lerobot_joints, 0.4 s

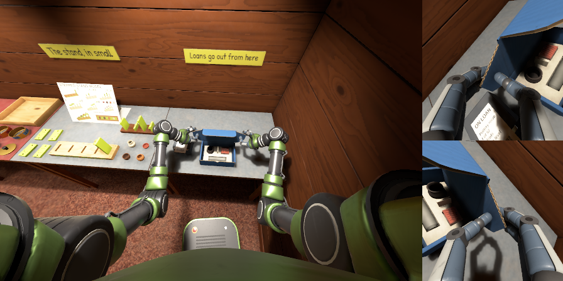R joints 18 8 100 47 -107 10, 604 -225 975, 74 38 -56, 65 -62 44, 2, tips 0 -9 145, 12 9 147, -12 10 147. L joints -1 16 89 46 -102 11, 643 61 977, 61 -55 -57, -79 -43 -44, 5, tips 0 12 145, 12 -9 147, -12 -12 147. Torso joints 691. Base. Head -3 56. Camera 106 -5 1685, 56 -3 -83, -6 -100 0
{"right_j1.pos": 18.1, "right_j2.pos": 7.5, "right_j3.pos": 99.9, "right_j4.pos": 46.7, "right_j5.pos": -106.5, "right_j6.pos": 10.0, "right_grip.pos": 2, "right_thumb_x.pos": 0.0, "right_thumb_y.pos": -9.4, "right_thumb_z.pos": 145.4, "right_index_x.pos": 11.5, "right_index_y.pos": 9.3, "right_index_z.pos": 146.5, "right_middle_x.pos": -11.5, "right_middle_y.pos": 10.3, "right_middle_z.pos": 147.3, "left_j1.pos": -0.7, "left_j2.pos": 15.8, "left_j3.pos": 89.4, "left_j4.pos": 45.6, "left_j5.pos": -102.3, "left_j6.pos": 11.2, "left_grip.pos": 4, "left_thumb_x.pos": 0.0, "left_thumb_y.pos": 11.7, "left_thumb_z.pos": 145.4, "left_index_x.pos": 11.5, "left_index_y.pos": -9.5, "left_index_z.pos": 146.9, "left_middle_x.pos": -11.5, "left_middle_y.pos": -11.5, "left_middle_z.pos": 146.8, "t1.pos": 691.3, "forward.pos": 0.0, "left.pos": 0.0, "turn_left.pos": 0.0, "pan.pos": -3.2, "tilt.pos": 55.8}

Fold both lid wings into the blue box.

{"right_j1.pos": 19.7, "right_j2.pos": 4.4, "right_j3.pos": 100.7, "right_j4.pos": 58.6, "right_j5.pos": -102.8, "right_j6.pos": 25.2, "right_grip.pos": 0, "right_thumb_x.pos": 0.0, "right_thumb_y.pos": 4.8, "right_thumb_z.pos": 138.2, "right_index_x.pos": 11.5, "right_index_y.pos": -1.4, "right_index_z.pos": 141.4, "right_middle_x.pos": -11.5, "right_middle_y.pos": -4.9, "right_middle_z.pos": 140.8, "left_j1.pos": 0.6, "left_j2.pos": 12.4, "left_j3.pos": 91.0, "left_j4.pos": 57.5, "left_j5.pos": -98.1, "left_j6.pos": 26.0, "left_grip.pos": 0, "left_thumb_x.pos": 0.0, "left_thumb_y.pos": -4.9, "left_thumb_z.pos": 138.3, "left_index_x.pos": 11.5, "left_index_y.pos": 3.7, "left_index_z.pos": 141.5, "left_middle_x.pos": -11.5, "left_middle_y.pos": 0.0, "left_middle_z.pos": 141.5, "t1.pos": 691.4, "forward.pos": 0.1, "left.pos": 0.2, "turn_left.pos": 0.0, "pan.pos": -3.2, "tilt.pos": 55.8}
